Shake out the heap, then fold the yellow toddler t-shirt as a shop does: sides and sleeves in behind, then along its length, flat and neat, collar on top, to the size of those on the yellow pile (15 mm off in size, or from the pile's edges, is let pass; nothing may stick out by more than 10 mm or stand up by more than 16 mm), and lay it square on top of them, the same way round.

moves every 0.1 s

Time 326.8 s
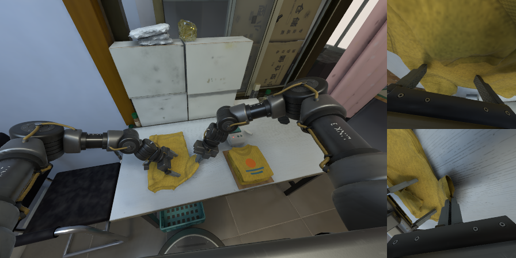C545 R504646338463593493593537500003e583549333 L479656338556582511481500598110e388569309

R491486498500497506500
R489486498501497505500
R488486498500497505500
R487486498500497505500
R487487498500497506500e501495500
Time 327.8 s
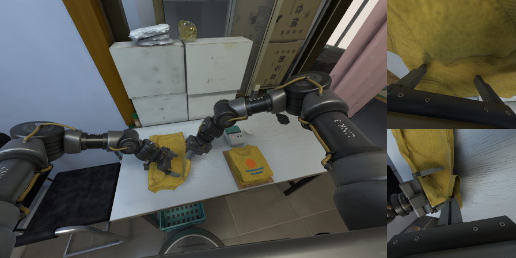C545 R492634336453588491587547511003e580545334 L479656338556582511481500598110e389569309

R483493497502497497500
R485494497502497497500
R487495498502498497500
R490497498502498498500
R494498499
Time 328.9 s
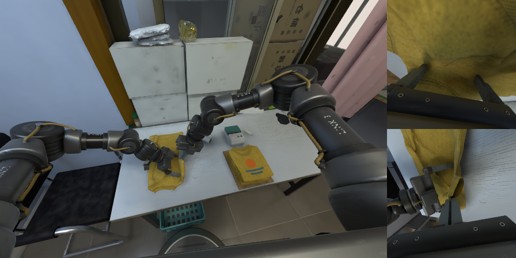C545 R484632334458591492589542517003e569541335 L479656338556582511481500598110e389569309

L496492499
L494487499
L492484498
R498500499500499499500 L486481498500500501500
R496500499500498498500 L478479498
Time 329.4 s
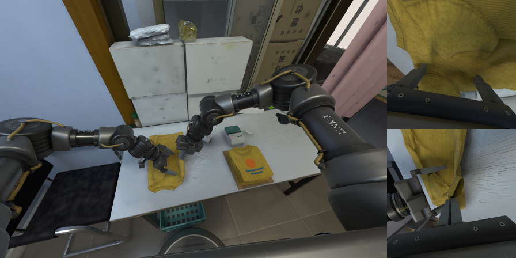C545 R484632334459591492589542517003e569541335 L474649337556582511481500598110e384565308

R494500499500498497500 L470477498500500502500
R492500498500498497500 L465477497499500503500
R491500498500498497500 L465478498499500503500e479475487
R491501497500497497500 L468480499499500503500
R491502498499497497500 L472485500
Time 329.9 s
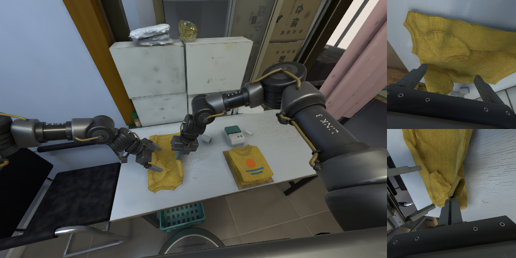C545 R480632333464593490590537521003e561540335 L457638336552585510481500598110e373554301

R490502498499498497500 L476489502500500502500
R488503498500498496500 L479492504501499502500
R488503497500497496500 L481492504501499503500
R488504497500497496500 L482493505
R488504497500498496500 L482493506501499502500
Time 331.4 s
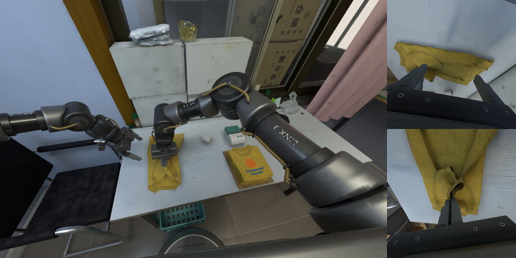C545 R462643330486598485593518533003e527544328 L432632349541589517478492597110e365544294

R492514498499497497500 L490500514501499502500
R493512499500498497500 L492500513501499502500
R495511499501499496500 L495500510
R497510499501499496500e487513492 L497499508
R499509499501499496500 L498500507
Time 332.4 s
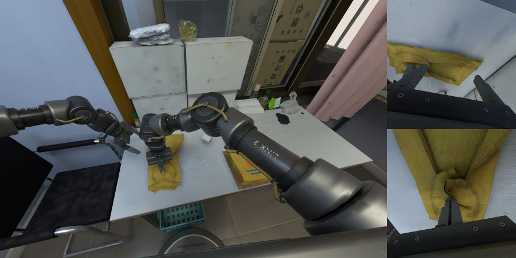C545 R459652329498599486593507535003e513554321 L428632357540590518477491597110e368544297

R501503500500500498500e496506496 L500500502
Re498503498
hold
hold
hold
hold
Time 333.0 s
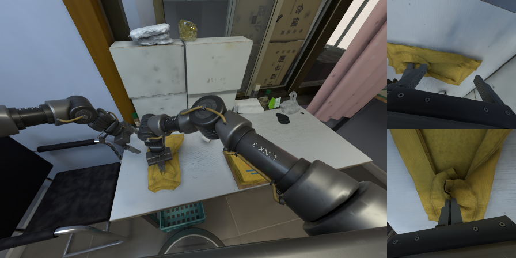C545 R460653329499599486593506535003e512556320 L428632358539590518477491597110e369544297

R500501499500500501500
R499502499
R499503500500500501500
R499503500500500501510
R499502500500500501506
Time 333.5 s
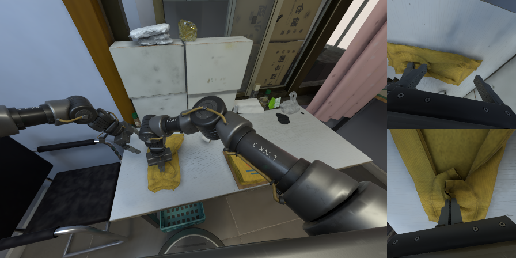C545 R459654329498599485593507535003e513557320 L428632358539590518477491597110e369544297

R499501500500500500513
R499500500500500500500
R499499499500500500516
R499498499
R499498500500500500503
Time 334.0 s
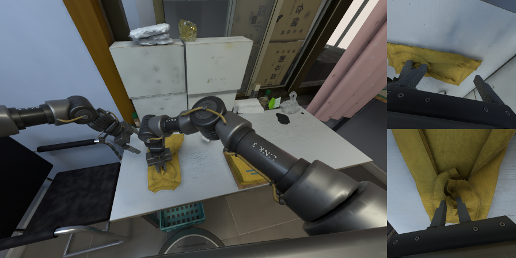C545 R458654329498599485593507535026e513557320 L428632358539590518477491597110e369544297

R499495500501501501500
R500491500501501502500
R501486500502501502500
R501483501502502503500
R501482501502502503500
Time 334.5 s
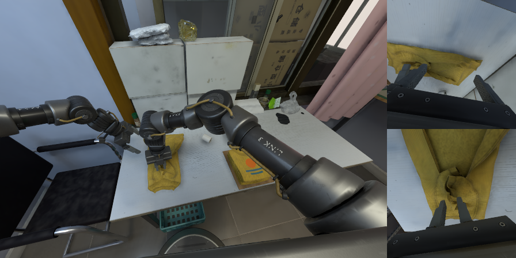C545 R458648329494599488594510533026e516553322 L428632358540590518477491597110e369544297

R502482502502502503504
R505484506503502502500
R509485512504503502500
R513485519505503502500
R517485524506503501500
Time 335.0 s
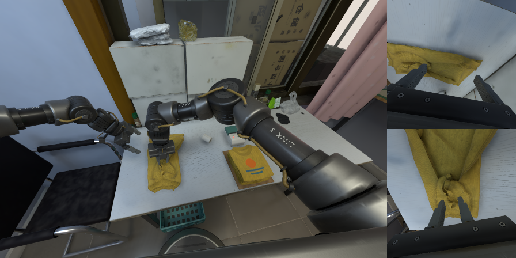C545 R462640335490599495595511530030e524547327 L428632358540590518477491597110e369544297

R519485528506502501500
R520486530506502501503
R520487531507503501500
R520488533507503501500
R519490531506503501500
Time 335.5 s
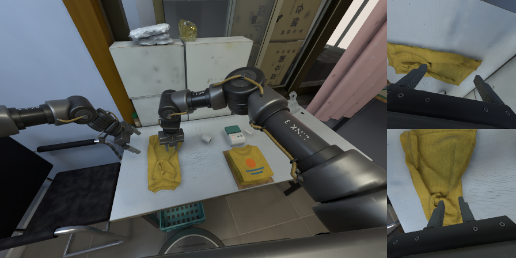C545 R472633350488599507596510527033e534542330 L428632358539590518477491597110e368544297

R517492531506503501500
R514496530507502501500
R511499530507502501500
R509501530506502500500
R508502532506503500503
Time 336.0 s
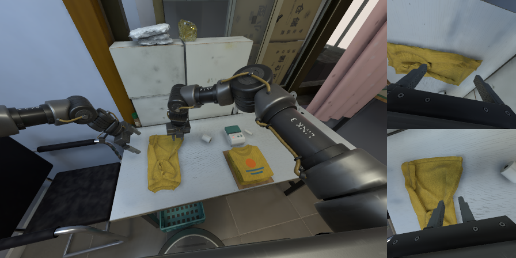C545 R478632365488598518597508524033e540540332 L428632358539590518477491597110e368544297

R508503532507503500500
R507503532507502501500
R508502531507502500500
R507502530507502500500
R505502527506502500500
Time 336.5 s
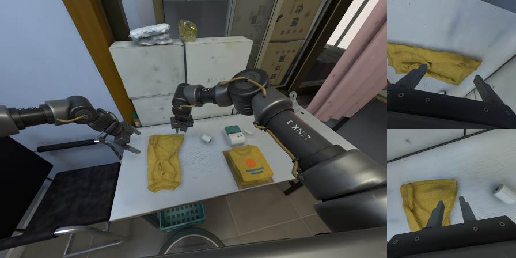C545 R482633381488595529598506521036e539543332 L428632358539590518477491597110e368544297

R505502524506502501500e496502499
R504502520505502501500e498502499 Le501499501
R504501515504502500500
R502499509503501500500
hold
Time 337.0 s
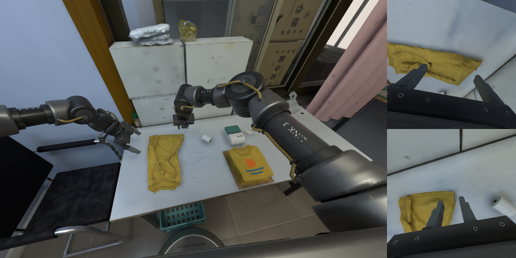C545 R483634389489593536598505519036e538545332 L428632358539590518477491597110e369544297

hold
hold
L504500498498497501491
R501500500 L507500496497493502483
L512501493495490503500
L514501491494489503486
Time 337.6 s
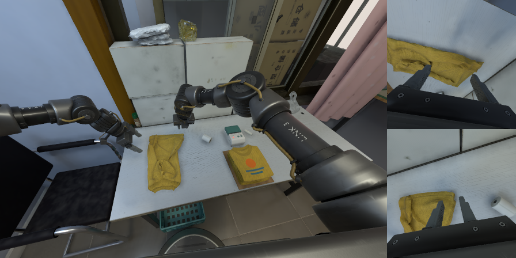C545 R484634389488592536598505519036e538545332 L430632356536592518469494595093e370544298

L517501489494488503500
L518501489493487504492
L520502488493486504500
L521502487492485504492
L522502486492484504500
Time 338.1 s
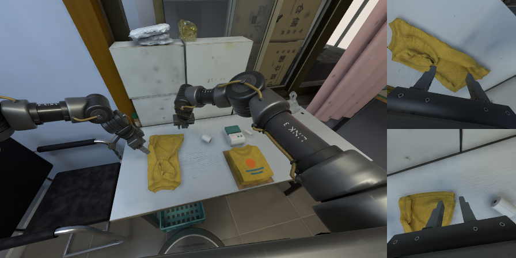C545 R484634389488593536598505519036e538545332 L439633350526595514448502586068e377543304

L522502486492484505491
L522502486491484505500e526496517
L522502487491484504491e527496516
L522502488492484504500
L521503488492485504493
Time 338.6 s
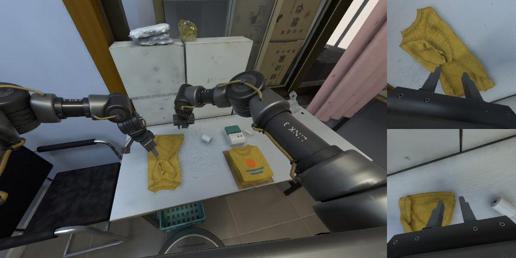C545 R484634389488593536598505519036e538545332 L450634344516598506426508567050e390542312

R500502500 L519503490494484505500
R500504501499500500500 L519505492495483506492
R500507502 L520506492496482507500
R500508503499500501500 L520507492496482507493
R500510503 L520508493496481507500
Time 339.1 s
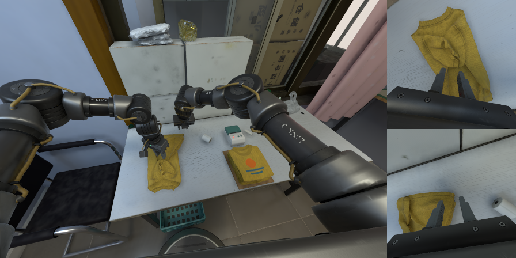C545 R484637390488593535598506519036e537547331 L460636339505600500409505542028e404544319

R501510504499500500500 L521509493496481507492e535505511
R500511504499500500500 L521509492496481507500e538501509
R500511504 L519510493496482507492e536498508
R501514503499500500500 L517510494496483506500e534502505
R501512504 L515509495497485506495
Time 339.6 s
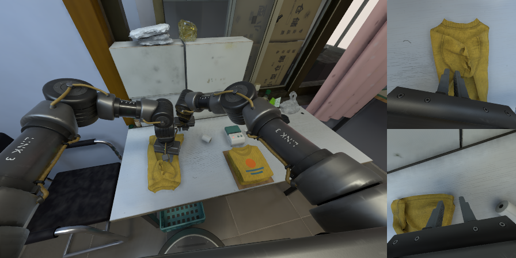C545 R484642392488593534598506518036e535552331 L470641336494600493401495511012e422545323

R500513502499500501500 L512511495497487505500
R500512501 L509511496498489504500e515520501
R500512501 L505512498499493502500
R500513500 L502514498499497501500
R500514500 L500516499e507506501
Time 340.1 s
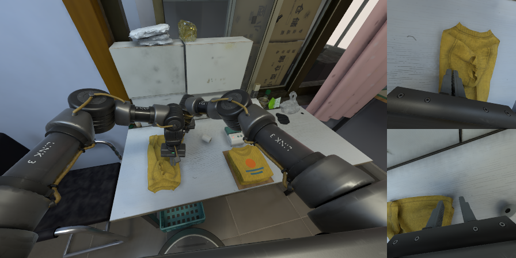C545 R484649392487594533598507518036e533558330 L474647334490599488401489495003e430553323

R500513500 L500517500e507502500
R500513500 L500516501e506502500
R500513500 L500515500
R500512500 L500513499
R500509499500500499497 L500510500500500500510
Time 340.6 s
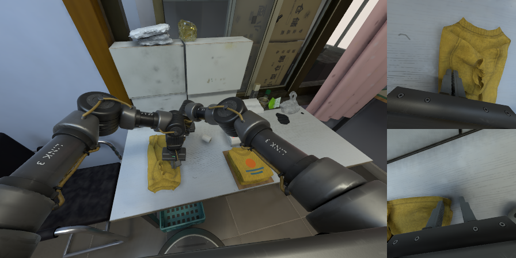C545 R484656392487594533598507518036e531563328 L474655334490599488401489495003e432555323

R500504500e497508497 L499506500
R499502499500500500500 L498502500501500500518
R500501500500500500496 L497500499
R499500500500500500492 L496501500500500500509
R498500500 L494500500
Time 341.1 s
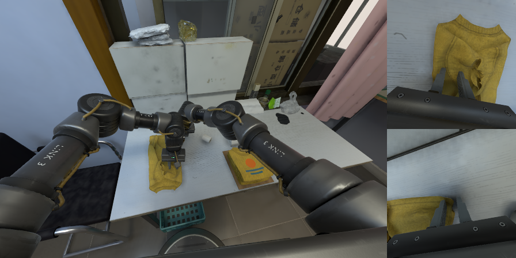C545 R484657392487594533598507519025e530566328 L473656334490599489401489495030e431556323

R498500500500500500497 L494500500500500500509
R498500500 L493500499
R498500500500500500497 L493500499500500500509
R498501499 L492500499
R497501499500500500496 L492500500500500500509
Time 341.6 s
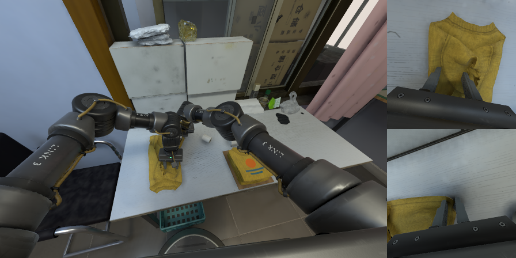C545 R483657392487594533598507518019e529566327 L470656334490599489401490495048e428556323

L492500500
R497501500500500500496 L492500500500500500508
R498501500 L492500500
R498501499500500500497 L493500500499501500509
R498501499 L493500500
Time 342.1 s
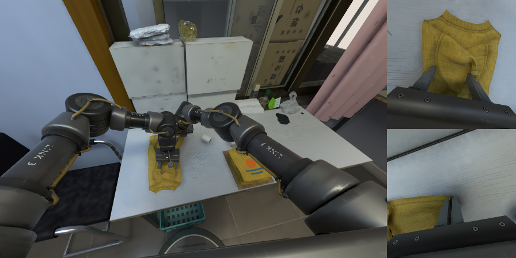C545 R481657392487594533598507519005e527566327 L466656334491599489401490495074e424555323

R499501500499500500497 L494500499500500501509
R499501500 L494500499
R499501500500500500500 L495500500500500500509
R499501500 L496500500
R499501500 L497500500
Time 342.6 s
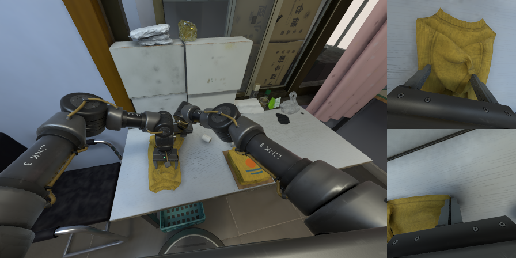C545 R481657392487594533598507519003e526567326 L463655334491599488401490496092e422555323

hold
hold
hold
hold
R499501500e499506498
Re499510497
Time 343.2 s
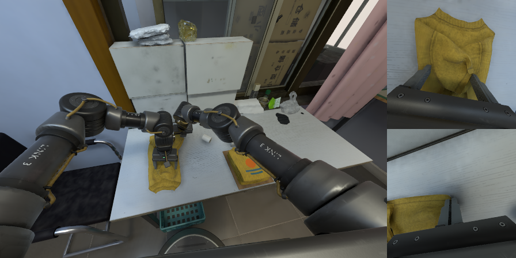C545 R480657392487594533598507519003e526567326 L463655334490599488401490496092e421555323

hold
Re499510497
hold
Re500511497
R501501500
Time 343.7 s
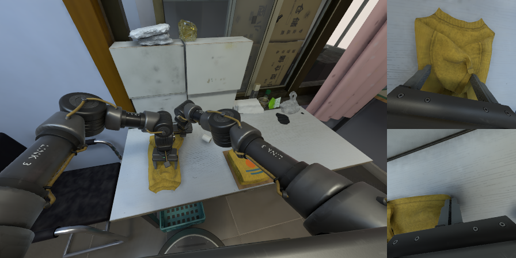C545 R480657392487594533598507519003e526572325 L463655334491599488401490496092e422555323

Re504510499
hold
R501502500e507510500
Re509512500
Re511514500
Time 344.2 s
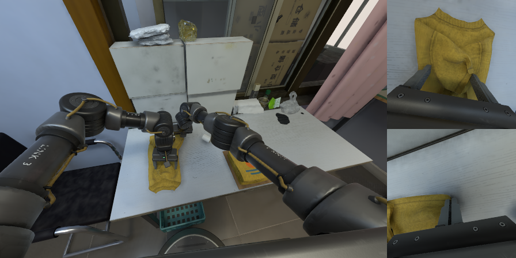C545 R480657392487594533598507519003e529576325 L463655334491599488401490496092e422555323

Re510514499
Re510517498 L500501500
Re509518497
Re509519496
Re507520494
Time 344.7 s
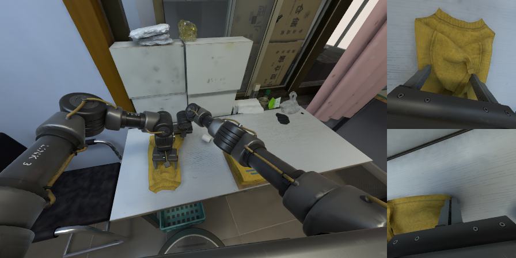C545 R480657392487594532598507519003e533584324 L463655334491599489401490496092e421555323

Re506522492
Re504523491
Re503523489
Re500522488
R500501500e499518489
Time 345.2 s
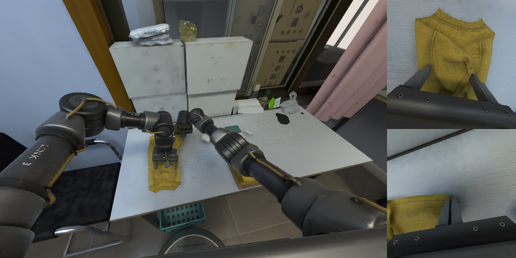C545 R480657392487594532598507519003e535594319 L463655334491599488401490496092e421555323

R499499500e499511493
R497496501501500501500
R495492502
R494489501502500502500
R494488501
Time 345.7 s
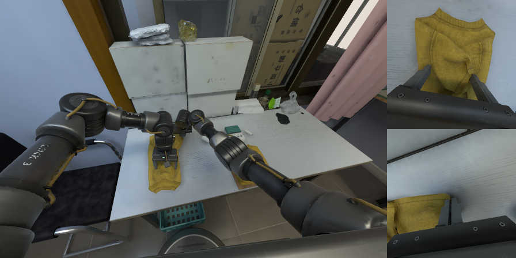C545 R479654392486593533598508519003e535597317 L463655334491599488401490496092e422555322

R494489501501501502500
R493489501501500502500
R492491500502500501500
R492493500
R491494500502500499500
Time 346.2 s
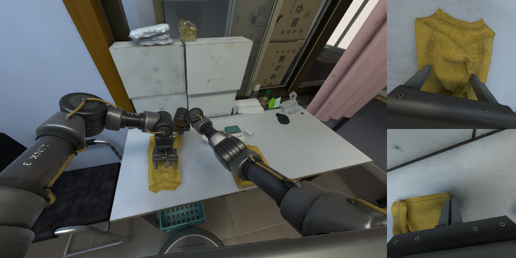C545 R476650392484592536598510519003e534596317 L463655334491599488401490496092e421555322

R490494500502500499500
R490496499502500499500
R490497499502500499500
R489498500502500499500
R489499500502500499500
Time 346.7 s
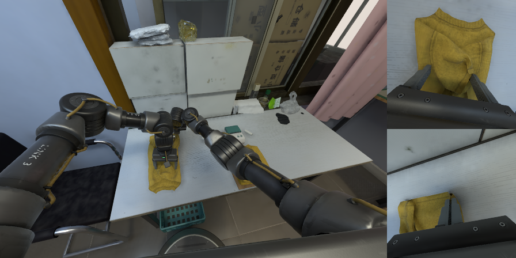C545 R471648392486591539598507519003e530594317 L463655334491599488401490496092e421555322

R490501500502501498500
R490503499502500498500
R490503499502500499500
R490503499502500499500
R492504500502500499500
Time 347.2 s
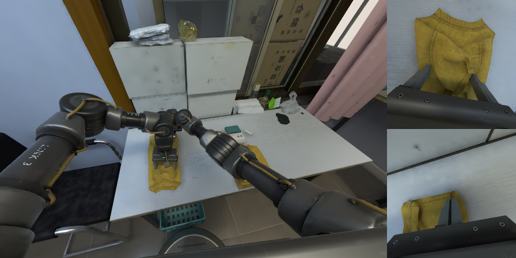C545 R466649392488590542598504519003e526592316 L463656334491599488401490496092e422555322

R493505500502500498500
R494505500
R495505500502500498500
R496506500
R496506500501500499500
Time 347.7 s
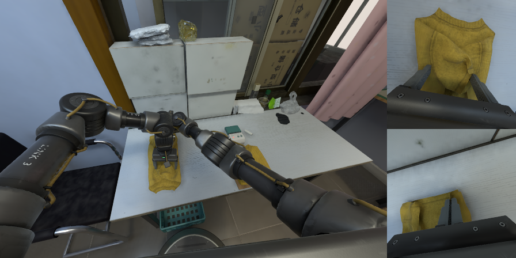C545 R463652392491589544598501519003e522590315 L463656334491599488401490496092e422555322

R497505501501500499500
R498505501
R499506500
R499506500
R499505500
